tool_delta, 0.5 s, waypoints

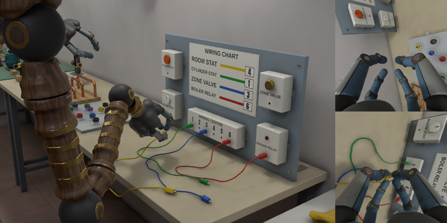R -26 526 1415, 44 64 62, 84 -54 -4, 18, tips 0 -21 178, 16 0 176, 0 17 176, -22 1 179. L -337 283 1779, 72 65 23, -23 54 -81, 38, tips 0 29 179, 29 0 179, 0 -28 179, -29 0 179. Base. Camera 632, 0 30 95, 100 1 0

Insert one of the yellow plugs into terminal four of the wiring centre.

R448608561473474532498t500502499i500500500m500500499r504498498 L500500500500500500501t500500499i500500500m500500500r500500500 B500500500
